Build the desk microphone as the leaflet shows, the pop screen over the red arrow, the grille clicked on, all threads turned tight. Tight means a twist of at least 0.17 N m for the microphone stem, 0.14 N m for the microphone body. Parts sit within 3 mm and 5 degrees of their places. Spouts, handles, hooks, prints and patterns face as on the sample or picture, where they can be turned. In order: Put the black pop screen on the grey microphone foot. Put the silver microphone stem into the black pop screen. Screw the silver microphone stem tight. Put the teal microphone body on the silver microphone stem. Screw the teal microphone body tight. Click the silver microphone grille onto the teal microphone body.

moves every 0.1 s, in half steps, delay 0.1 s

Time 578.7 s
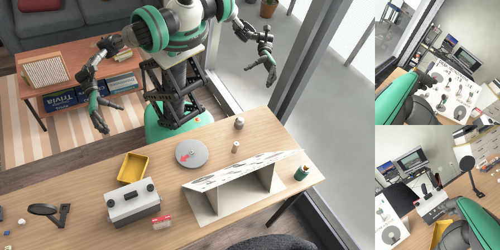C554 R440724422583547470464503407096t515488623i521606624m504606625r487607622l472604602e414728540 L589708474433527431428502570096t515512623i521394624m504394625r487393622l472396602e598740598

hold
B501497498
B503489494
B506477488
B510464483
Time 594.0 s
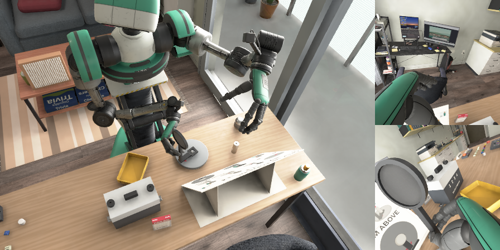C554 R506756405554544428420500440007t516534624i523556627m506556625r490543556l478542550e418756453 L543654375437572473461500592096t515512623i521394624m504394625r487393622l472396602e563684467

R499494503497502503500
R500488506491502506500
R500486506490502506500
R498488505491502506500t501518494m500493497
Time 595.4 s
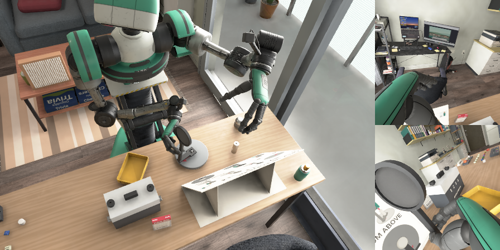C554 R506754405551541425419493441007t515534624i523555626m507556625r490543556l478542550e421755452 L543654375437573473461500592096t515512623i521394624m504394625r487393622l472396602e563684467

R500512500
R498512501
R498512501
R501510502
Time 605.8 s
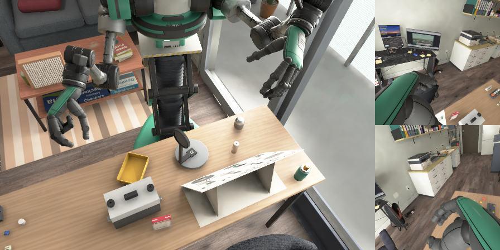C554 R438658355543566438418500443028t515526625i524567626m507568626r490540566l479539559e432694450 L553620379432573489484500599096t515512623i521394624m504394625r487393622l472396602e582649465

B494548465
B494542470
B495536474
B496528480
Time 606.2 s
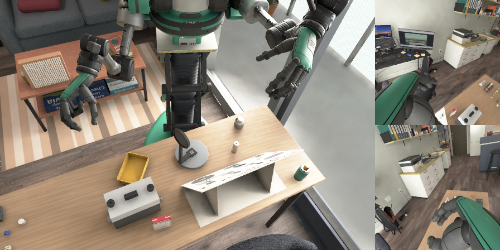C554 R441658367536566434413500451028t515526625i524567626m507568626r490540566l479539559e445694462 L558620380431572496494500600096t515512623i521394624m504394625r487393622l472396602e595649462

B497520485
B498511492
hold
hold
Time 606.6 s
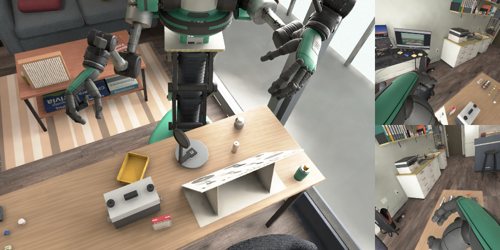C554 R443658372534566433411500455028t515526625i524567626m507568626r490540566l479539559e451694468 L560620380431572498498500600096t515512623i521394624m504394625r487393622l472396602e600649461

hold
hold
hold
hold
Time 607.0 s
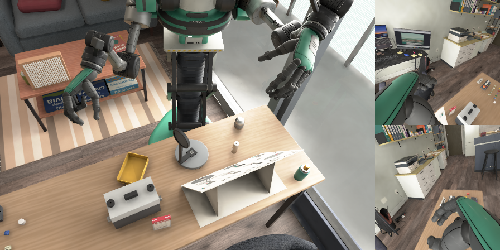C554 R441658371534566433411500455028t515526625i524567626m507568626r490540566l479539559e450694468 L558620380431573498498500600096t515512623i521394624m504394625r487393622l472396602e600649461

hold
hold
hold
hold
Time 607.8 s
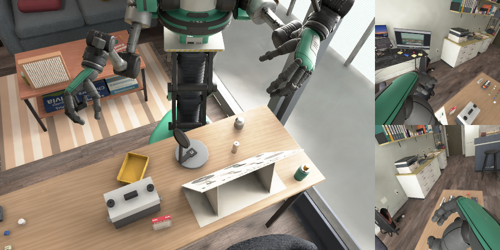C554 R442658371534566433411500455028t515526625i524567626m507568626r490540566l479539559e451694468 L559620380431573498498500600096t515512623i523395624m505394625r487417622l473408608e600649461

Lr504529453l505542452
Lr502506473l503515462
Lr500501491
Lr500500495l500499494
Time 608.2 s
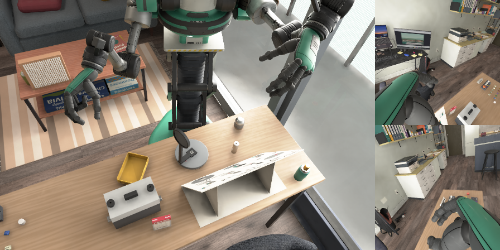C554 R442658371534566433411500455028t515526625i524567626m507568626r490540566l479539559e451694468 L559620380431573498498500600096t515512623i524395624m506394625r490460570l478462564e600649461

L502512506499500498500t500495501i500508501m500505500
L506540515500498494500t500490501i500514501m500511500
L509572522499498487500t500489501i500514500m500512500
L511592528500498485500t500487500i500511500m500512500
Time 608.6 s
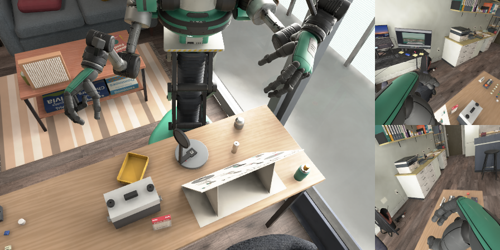C554 R442658371534566433411500455028t515526625i524567626m507568626r490540566l479539559e451694468 L560625382433575497497500600086t515505624i524406626m506402625r490460567l478461560e602653461

L513602532501498482500t500488500i500512500m500512500
L512606534501498482500t500488500i500513500m500512500
L509606533501498482500t500488500i500505500m500512500
L507606534501498482500t500496500i500504500m500505500
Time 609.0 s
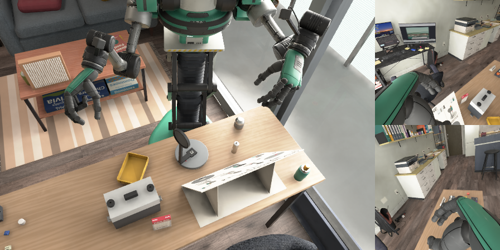C554 R442658371534566433411500455028t515526625i524567626m507568626r490540566l479539559e451694468 L562646388443582496495501600056t515490624i524421625m506417625r490460567l478461560e608668467

L509604533501498480500t500497500m500505500
L509606533503496480500t500497500
L509606533503496481500t500488499i499506500m500506499r500499498l501500499
L510606535501498482500t500499500i500501500m501501500r500500499l501500500
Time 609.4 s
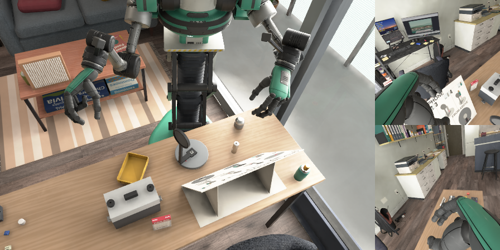C554 R442658371534566433411500455028t515526625i524567626m507568626r490540566l479539559e451694468 L564668395455589496493501600045t515484624i524424625m506424625r490460567l478461560e614681476

L510604535501498482500t500501500i500499500
L510604535501498482500
L508606536503498481500m500499500e526528554
L508606536503496481500
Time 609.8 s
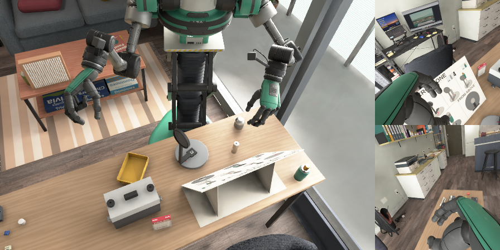C554 R442658371534566433411500455028t515526625i524567626m507568626r490540566l479539559e451694468 L567690402466594496491501600044t515483624i524424625m507424625r490460566l479461560e619690488

L507606534501496482500
L509604533501498482500
L510606535501498482500
L508606536501496482500
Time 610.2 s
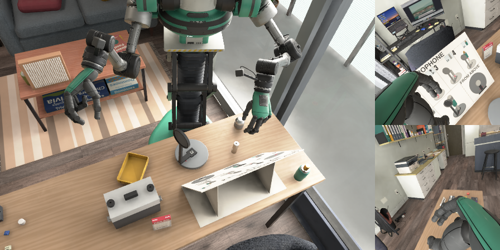C554 R442658371534566433411500455028t515526625i524567626m507568626r490540566l479539559e451694468 L569712409479598497489500599044t515483624i524424625m507424625r490460566l479461560e623695499

L507606534503496481500
L507606534503498481500
L506606532501498482500
L506604532501496482500
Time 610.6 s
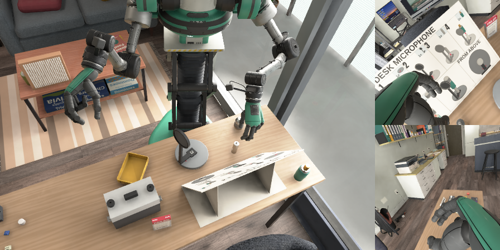C554 R442658371534566433411500455028t515526625i524567626m507568626r490540566l479539559e451694468 L571735416491600499487500599044t515483624i524424625m507424625r490460566l479461560e624699507

L504592526503496486500
L503574518e495510515
L502548510500500496500
L504522505
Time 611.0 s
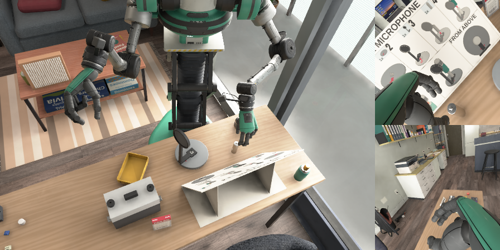C554 R442658371534566433411500455028t515526625i524567626m507568626r490540566l479539559e451694468 L572752421499600500485500599044t515483624i524424625m507424625r490460566l479461560e622703512

L501506502
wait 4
L500498500
hold
L498498501
hold
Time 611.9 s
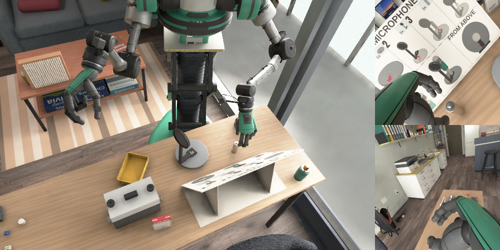C554 R442658371534566433411500455028t515526625i524567626m507568626r490540566l479539559e451694468 L572754421500600500485500599044t515483624i524424625m507424625r490460566l479461560e622703513

hold
L498516501t500498500i500503500m500502500
L496534500t500494500m500503500
L496546502t501478495i499511498m499510497r500499498l500499498
L496546500t500495499i500503499m500502499r500499500l500499500
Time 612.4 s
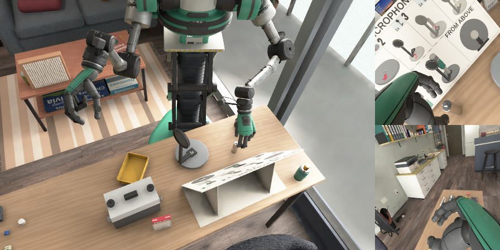C554 R442658371534566433411500455028t515526625i524567626m507568626r490540566l479539559e451694468 L571758421500600500486500599037t515479624i524427625m506426625r490460566l479461559e621704513

L498542501t500505501i500498500m500499501r500500501l500500501
L500534500m500496502
L500520500m500498501
hold
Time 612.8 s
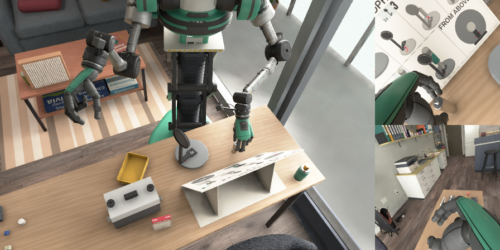C554 R442658371534566433411500455028t515526625i524567626m507568626r490540566l479539559e451694468 L571766421500600500486500599036t515478624i523427625m506427625r490460566l479461560e619706514

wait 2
Lt500494500i500504500m500505500
hold
Lt500494500i500504500m500505500
Lt500495500i500504500m500505500
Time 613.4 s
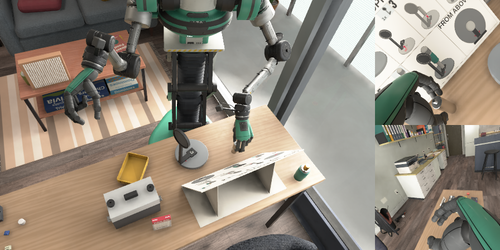C554 R442658371534566433411500455028t515526625i524567626m507568626r490540566l479539559e451694468 L571767421500600500486500599030t515475625i523430625m506430625r490460566l479461560e619707514

Lt500495500i500504500m500505500
Lt500496500i500504500m500505500
Lt500496500i500504500m500505500
L500500500t500500499i500504500m500500499
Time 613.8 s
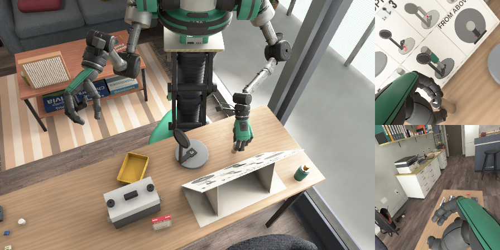C554 R442658371534566433411500455028t515526625i524567626m507568626r490540566l479539559e451694468 L571767421500600500486500599021t515471625i523434625m506436626r490460566l479461560e619707514

Lt500494498i500501499m500502498r500500499l500500499
Lt501488497i499503499m500504498r500500497l500500497
Lt501485496m500506498l501500497
Lt501490497m500505499r500500497
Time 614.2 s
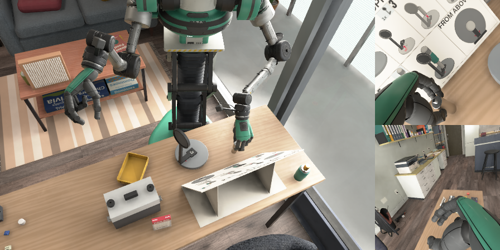C554 R442658371534566433411500455028t515526625i524567626m507568626r490540566l479539559e451694468 L571767421500600500486500599019t515470624i524435625m506437625r490460565l479461559e619707514

Li500505498r500500497l501499497
Lm500506498r500500497
Lr500500497l500500498
Lt500490497i499505499r500500497l500500498
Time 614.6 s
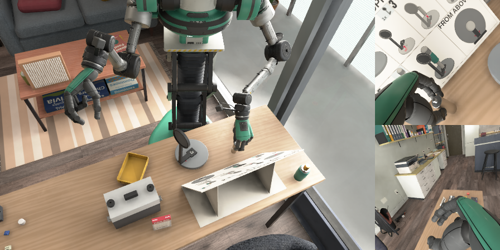C554 R442658371534566433411500455028t515526625i524567626m507568626r490540566l479539559e451694468 L571767421500600500486500599018t516469624i524435625m506437625r490460561l479460555e619707514

Lt500489497l500500498
L500486500r500499498l500499498
L500460500
L496446500500498500500t500488497r499499498l500499499
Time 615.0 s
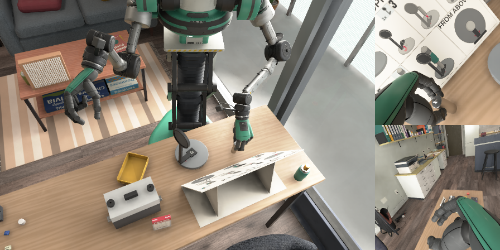C554 R442658371534566433411500455028t515526625i524567626m507568626r490540566l479539559e451694468 L571766422500600500486500599018t516469624i524435625m507437625r491460558l479460553e619707514

L488452503500496500500m499506498r499499499l500499499
L463470500500492500500t501487496i499506498
L431482496500488500500m500507497r500498499
L402488492501486502500t501487496e426532461
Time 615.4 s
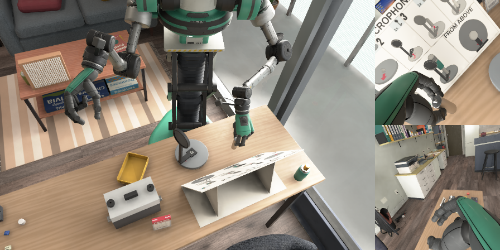C554 R442658371534566433411500455028t515526625i524567626m507568626r490540566l479539559e451694468 L568757421500600500483500598018t515469624i524435625m506437625r490459557l478458551e618707513

L390486490500484500500e415530455
L388484489500484500500
L388484489500484500500
L390486489500484500500
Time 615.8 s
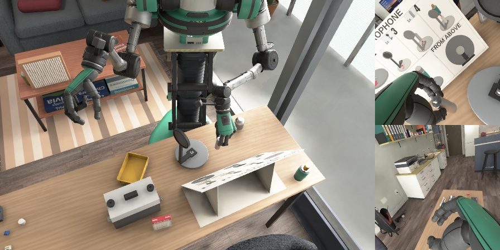C554 R442658371534566433411500455028t515526625i524567626m507568626r490540566l479539559e451694468 L547754419500600500472500596017t516469624i524435625m507437625r490457556l478458551e601713504

L394488489500484500500
L410496491500488500500
L432508493500492500500
L462512496
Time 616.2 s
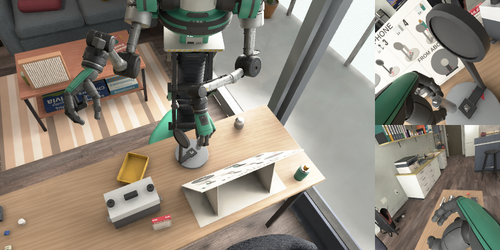C554 R442658371534566433411500455028t515526625i524567626m507568626r490540566l479539559e451694468 L526752417500600500462500593017t516469624i524435625m507437625r490457556l478458551e581714496

L485508500500498500500
hold
L500498500
hold
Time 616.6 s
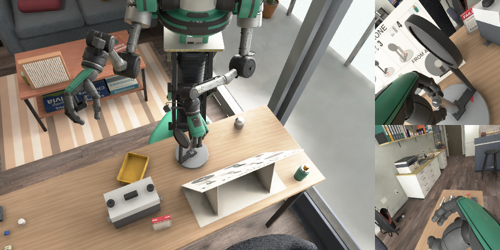C554 R442658371534566433411500455028t515526625i524567626m507568626r490540566l479539559e451694468 L521754416501600500460500592017t516469624i524435625m507437625r490457556l478458551e576714495

L500500500
L500506500e507498497
L502510499
L502512499
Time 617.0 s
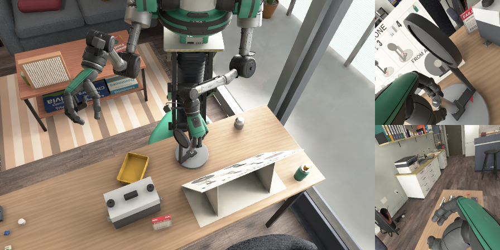C554 R442658371534566433411500455028t515526625i524567626m507568626r490540566l479539559e451694468 L521755416501600500460500592017t516469624i524435625m507437625r490457556l478458551e576714495

L501512502
L501512502
L500510500
L500510500
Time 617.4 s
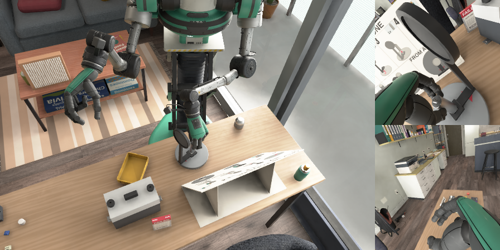C554 R442658371534566433411500455028t515526625i524567626m507568626r490540566l479539559e451694468 L521758416501600500460500592017t516469624i524435625m507437625r490457556l478458551e577714495

L500510500
L500510500
L500506500
L500498500
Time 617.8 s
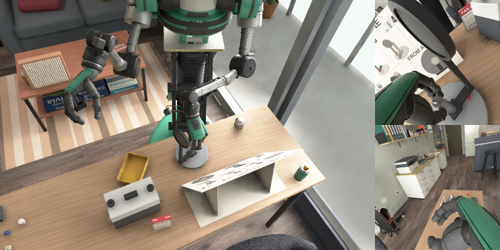C554 R442658371534566433411500455028t515526625i524567626m507568626r490540566l479539559e451694468 L521759416501600500460500592017t516469624i524436624m507438624r490457556l478458551e576714495

L502498499
hold
hold
hold
hold
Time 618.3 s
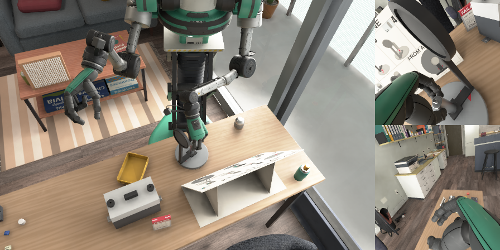C554 R442658371534566433411500455028t515526625i524567626m507568626r490540566l479539559e451694468 L521759416501600500460500592018t516469624i524436624m507438625r490457556l478458551e576714495

L502500499501540502500
L501500497499582503500t500487496i499505499m499505498
L502500499498606501500e600482492
L500500500498608501500
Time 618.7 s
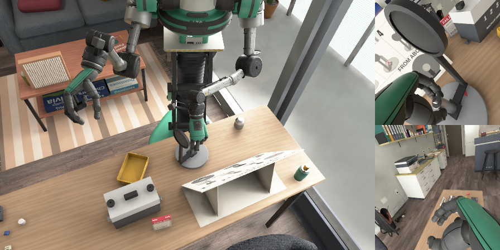C554 R442658371534566433411500455028t515526625i524567626m507568626r490540566l479539559e451694468 L521759416500600500495500600018t516469624i523435625m506438624r490457556l478458551e584714496

L498500501500608500500t499488497m500504499
L498500501501606502500t499489497
L496500502501606502500
L496500502501604502500
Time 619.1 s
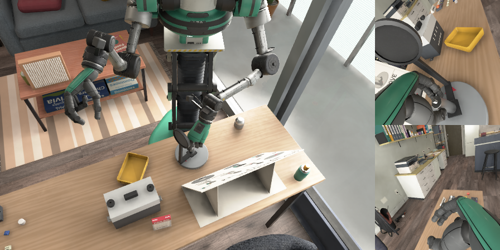C554 R442658371534566433411500455028t515526625i524567626m507568626r490540566l479539559e451694468 L521760416501600500564500577018t515469624i523435625m506437625r490457556l478458551e600706490

L497500503501602502500
L497500503501602502500
L497500503501604502500
L495500504501606502500
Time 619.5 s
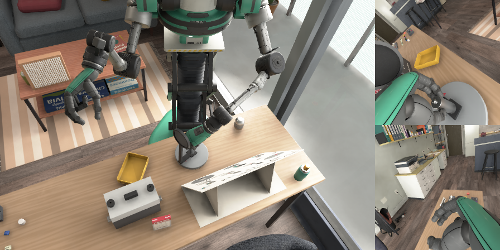C554 R442658371534566433411500455028t515526625i524567626m507568626r490540566l479539559e451694468 L521760415501600499599499517018t514469624i523436625m506437625r490457556l478458551e600697480

L495500504501606502500
L495502504501604502500
L496500506501574502500
hold
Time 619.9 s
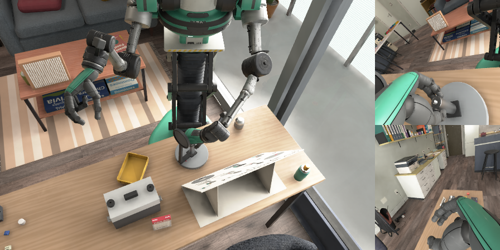C554 R442658371534566433411500455028t515526625i524567626m507568626r490540566l479539559e451694468 L521759415500600499585500448018t514470624i523437625m506438625r490457556l478458551e583690469

L496500506502508499500t502488497i500503499m500503499
hold
hold
L498500501499496498500t502489497i500502499m500502499
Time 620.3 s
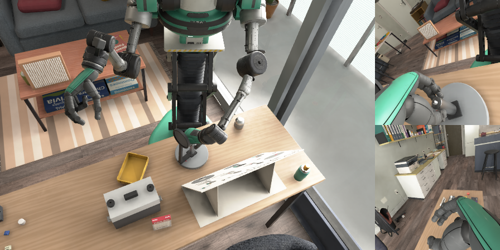C554 R442658371534566433411500455028t515526625i524567626m507568626r490540566l479539559e451694468 L521759415499600500581500442018t514471624i524437624m506438625r490457556l478458551e577688467

L500502496499488498500t501495499i500501500m500501500
L502502495500454500500t500501500i499500500m500499500
L501502497500418500500i500499500
L504500498500396500500t499502500i500499500m500498500e611540550
